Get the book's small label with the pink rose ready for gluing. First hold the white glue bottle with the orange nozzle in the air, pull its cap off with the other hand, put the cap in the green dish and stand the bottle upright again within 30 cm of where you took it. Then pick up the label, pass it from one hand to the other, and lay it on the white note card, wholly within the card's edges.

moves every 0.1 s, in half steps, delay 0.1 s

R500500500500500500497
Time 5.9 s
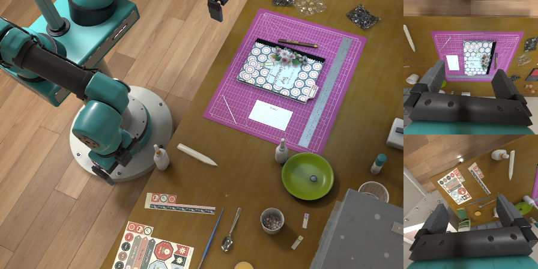C563 R421761363499600500558501582094 L490761486500600500558500582094

R500502502500494500500 L495506493498504498500
R503504508500486500493 L488514483498510496497
R504506514500472500500 L478528466493518493500
R506508519500458500493 L466544450489526489497
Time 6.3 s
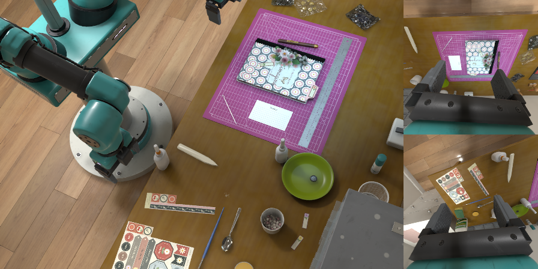C563 R422762365499600500548501588084 L487765482502600498563500577091

R507510523500448500500 L456552437486534488500
R507512525500442500493 L451556431484538488497
R507512525500440500500 L449560428482538488500
R507512525500442500492 L451558427481536490497
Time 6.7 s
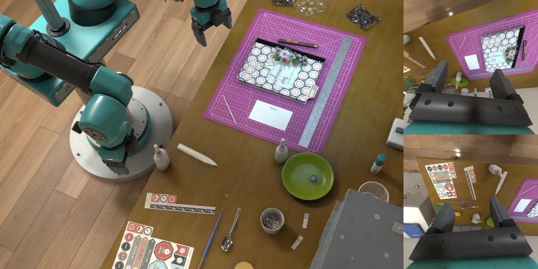C563 R423764370499600500508500600070 L477777468509598485582501557085

R507512527500440500500 L449558426479538493500
R507512527500440500493 L447560428479538493497
R507512525500440500500 L445560426477536495500
R507512525500440500492 L445558426475536497497
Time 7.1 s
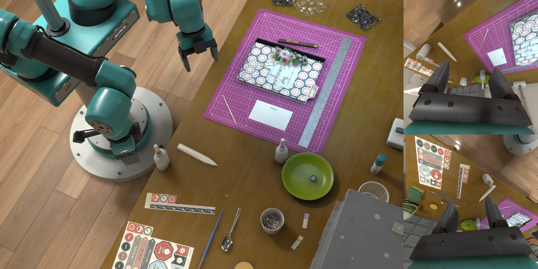C563 R425767376499600499462500593054 L465790452507594467595504532079

R509512527502442500500 L447558428475534497500
R509512527502440500492 L447558426473534497497
R507512521500448498500 L454550437476528499500
R504508518500462498500 L462540452482520500500
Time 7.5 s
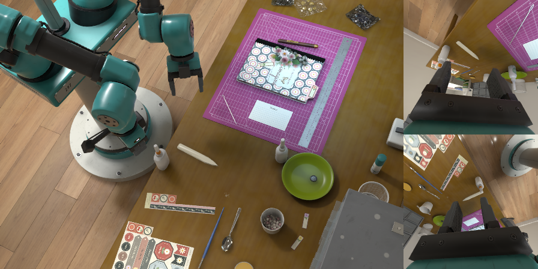C563 R427770381500600500427500568038 L454802437499587450600506507073

R504504514500470500500 L471530461484516500500
R504506514500472500500 L474528465486514498500
R504508516500466500494 L469534458482516498497
R506508519500456500500 L454546439475522497500
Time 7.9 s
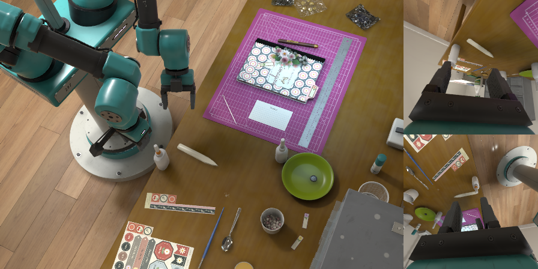C563 R427771385500600500413500549032 L447809428493580440600505495070

R506508519500458500500 L449554434473524497500
R503506512500470500500 L450550436471522497500
R501504508500484500500 L461540448476518499497
R500502504 L473528463484512502500
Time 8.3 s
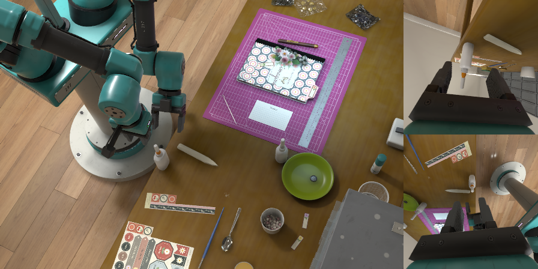C563 R428772388499600500404499527032 L436820414483567427597500477067

R500500502500498498497 L485516480490506501500
L495506493
hold
hold
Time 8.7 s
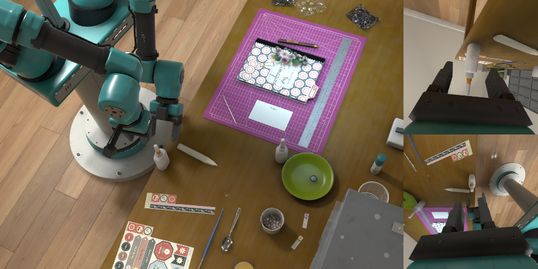C563 R428772388500600500403500526029 L435821412481564426597500475067

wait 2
L499506490
L497512478
L494518465
L492522455500500500496
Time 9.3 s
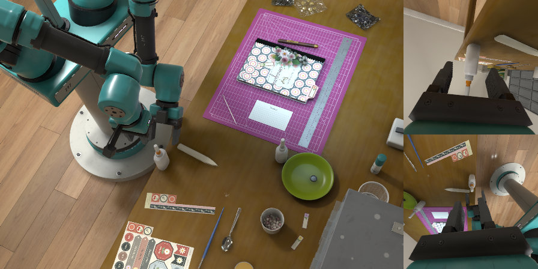C563 R428772388500600500404500526029 L434824408481564426597500476067

R500500498 L492524453
L493520459500500500496
L494514468500500500496
L495510478500500500496
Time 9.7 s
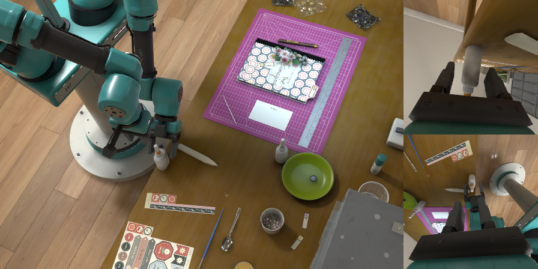C563 R428772388500600500404500526029 L433828399481564426597500475059

L497506488500500500496
L500502496500500500497
hold
L500498502500500500496
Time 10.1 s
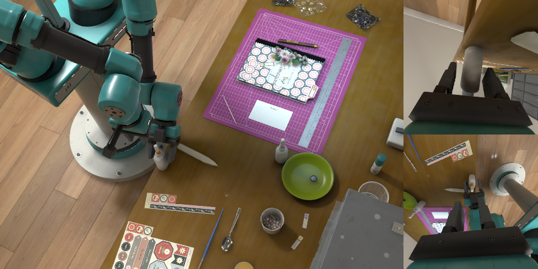C563 R428772388500600500404500526029 L433829397481564426597500475054

hold
L500500500500500500496
hold
L500500500500500500496
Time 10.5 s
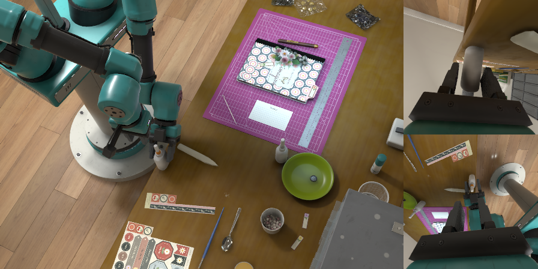C563 R428772388500600500404500526029 L432829397481564426597500475046

hold
L500500500500500500496
hold
L500500500500500500496
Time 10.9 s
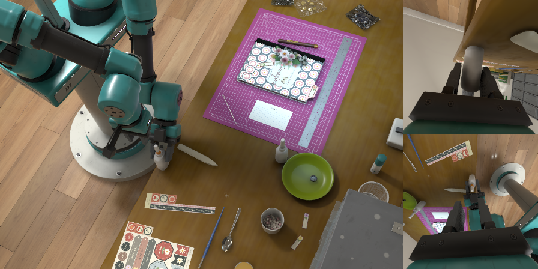C563 R428772388500600500404500526029 L432829397481564426597500475038

hold
L500500500500500500496
hold
L500500500500500500496
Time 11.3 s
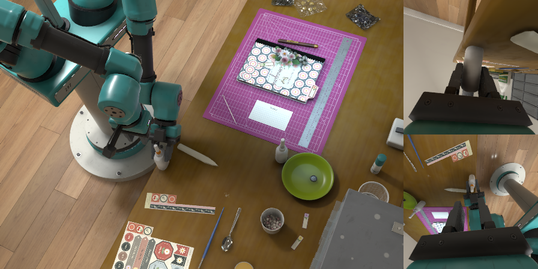C563 R428772388500600500404500526029 L433829397481564426597500475031

hold
L500500500500500500496
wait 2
R502516504 L500488500
R505534507 L500474500
R508552513500500502500 L500458500500502500500
R510564515 L500446500
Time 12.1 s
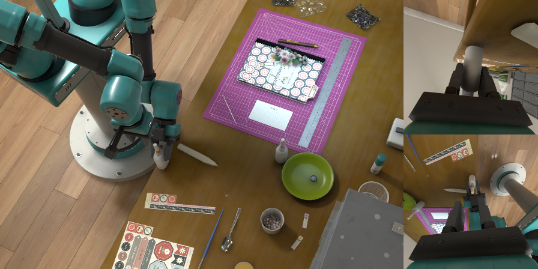C563 R429777389500600500404500526029 L432825397481565426597500475031

R510558513 L500452500500502500505
R505536509 L500470500
R503518506 L500484500
hold
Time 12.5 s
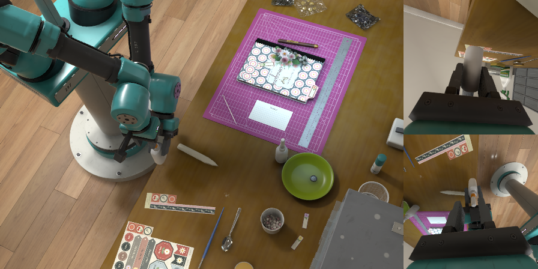C563 R431788391499600500403500526029 L432816397480565426597500474031

hold
hold
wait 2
R501512508
R500526518500500500497
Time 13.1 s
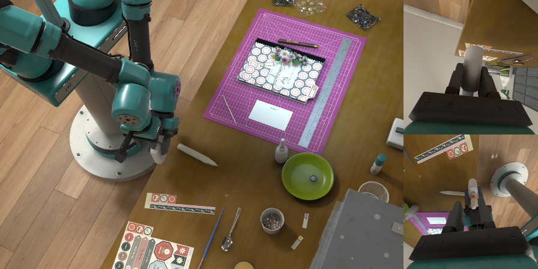C563 R431788392500600500404500526029 L432816397480565426597500474031

R500538520
R502542516500500498496
R501538508
R500532504
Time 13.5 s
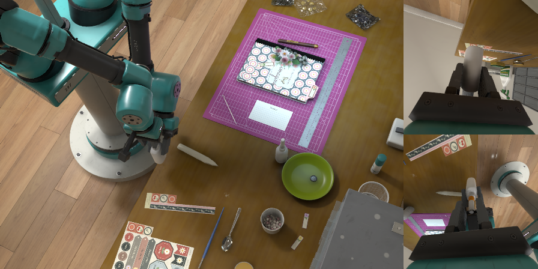C563 R431796395500600500403500526022 L432816397480565426597500474031

R500520500
hold
R500498500
R500498500500500500494
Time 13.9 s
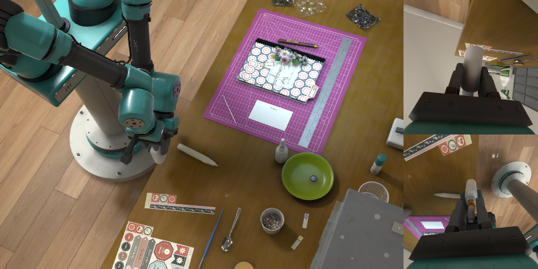C563 R431800396500600500403500526022 L432816397480565426597500474031

hold
R500500500
R500500500500500500494
hold
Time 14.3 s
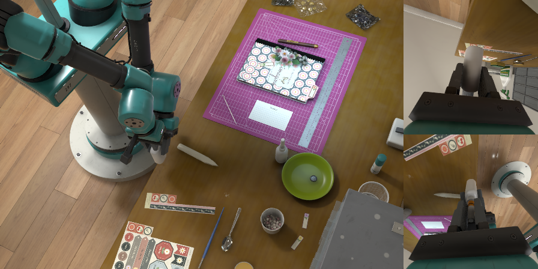C563 R431800396500600500403500526013 L432816397480565426597500474031

R500500500500500500496
hold
hold
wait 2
R500492500500500500490
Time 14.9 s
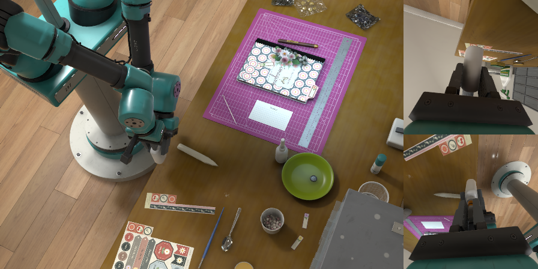C563 R431800396500600500404500526012 L432816397480565426597500474031

R500484500
R500474500
R498468500
R500470500
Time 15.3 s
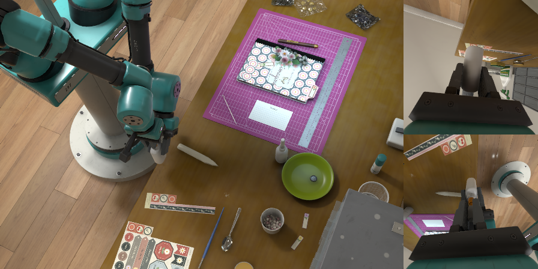C563 R431795396500600500403500526011 L432816397480565426597500474031

R500474500
R500484500
hold
hold
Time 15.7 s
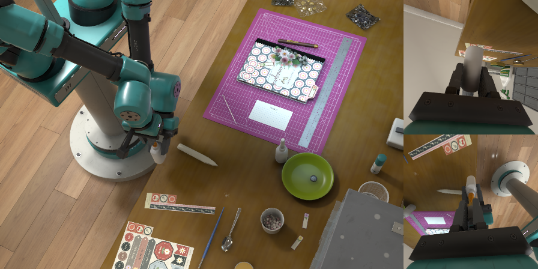C563 R431791395500600500404500526011 L432816397480565426597500474031

hold
R512504497496494499500 L510502513
R527508493489488495500 L524502529500502500500
R549512488481480492500 L541504551
R565516484474472487500 L553506570
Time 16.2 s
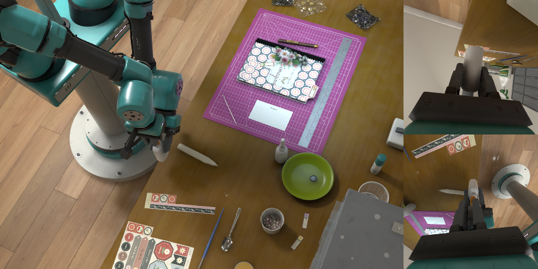C563 R435792394503600494402504520011 L436816402480565426596500473031

R578522482474466483500 L562508579
R586524481473462481500 L565510583
R593526483475458479500 L562518579
R597524482477456477500 L555526572
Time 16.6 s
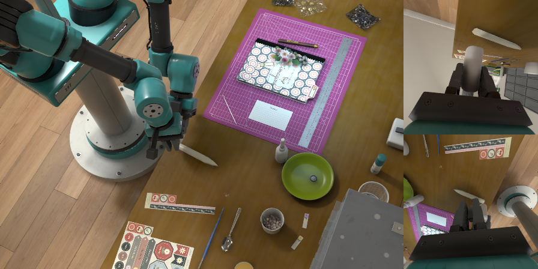C563 R453797390518596478402516492011 L449818419480564426596500473031

R599524482479456476500 L538526550
R599524484483456476500 L524522529
R597526484485456478500 L510514513
R599526484487454479500
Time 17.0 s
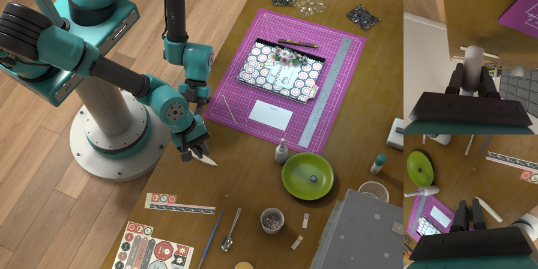C563 R474802387541588475414528458011 L457824428479564426596500473031

R597524484488452481500
R595522484486452482500
R593520485483454480500
R591522485483456480500
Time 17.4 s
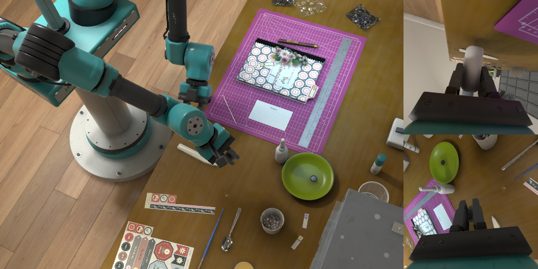C563 R494808384559579484438532428011 L457824429479565426596500473031

R579516484484462482500
R569512487484468482500
R563512486484472482500
R569516485479470478500
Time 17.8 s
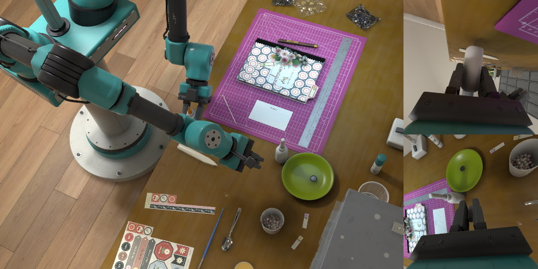C563 R510812382572569493464528411011 L457824428479565426596500473031

R577516486473468475500
R583518486471468473500
R581520484470470471500
R571532487475476475500
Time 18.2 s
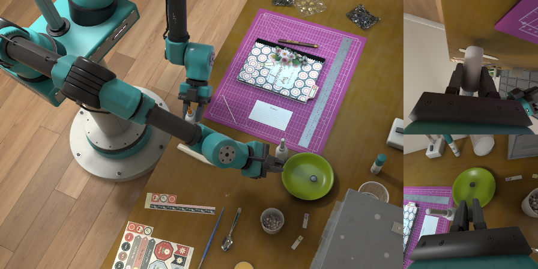C563 R526816379583555500490514401011 L457824428479565426596500473031

R560544493480484482500
R540546495487492490500
R522534495
R510518497500500498500
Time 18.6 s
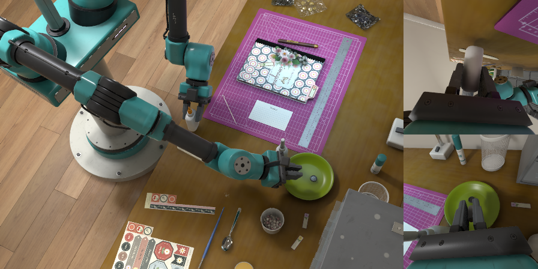C563 R537824378589546502502501400011 L457824428479565426596500473031

hold
R500500500
hold
R500502500
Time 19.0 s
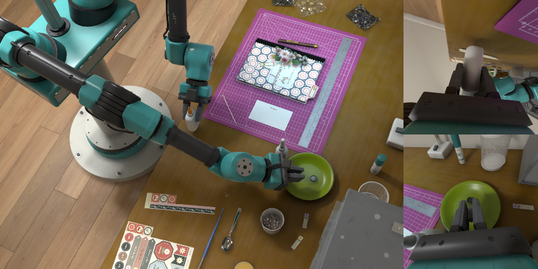C563 R538826378589545502502501400011 L457824428479565426596500473031

R502510502
R504520501
R504526500
R504528500500502500500
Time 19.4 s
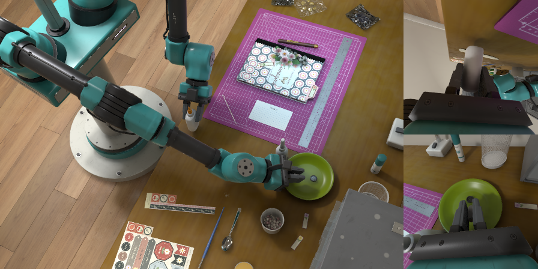C563 R538829378589546502502501400011 L457824428479565426596500473031

R504528501
R504524501500502500510
hold
R500504500
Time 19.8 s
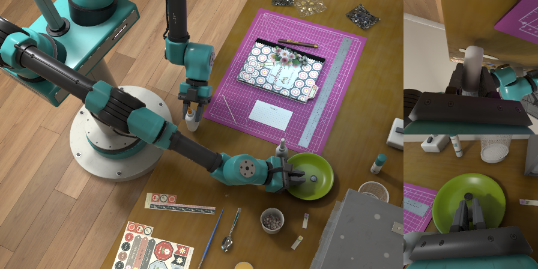C563 R539834378589546501500502400020 L457824428479565426596500473031

hold
hold
hold
R498488498 L500512500
